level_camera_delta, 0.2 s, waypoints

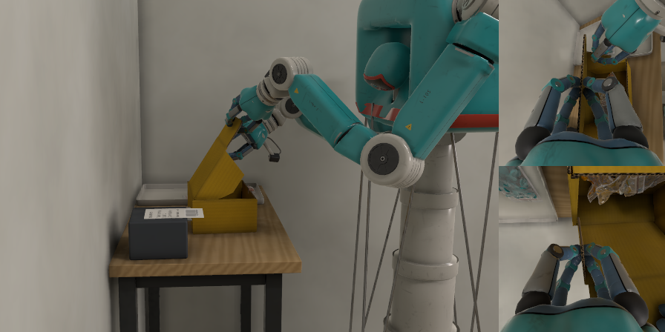R -67 226 1467, -79 57 -23, -24 -63 -74, 4, tips 0 -8 122, 7 0 123, 0 9 121, -7 0 122. L -33 135 1373, -56 54 63, 75 0 66, 8, tips 0 11 123, 11 0 123, 0 -10 123, -11 0 123. Base. Camera 368, 0 17 99, 100 -1 0

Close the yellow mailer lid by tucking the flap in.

R500501501500500500496t500504498i485501491m499492496r514501492 L500500500500500500495t500497500i494500499m500503499r504500500 B500500500
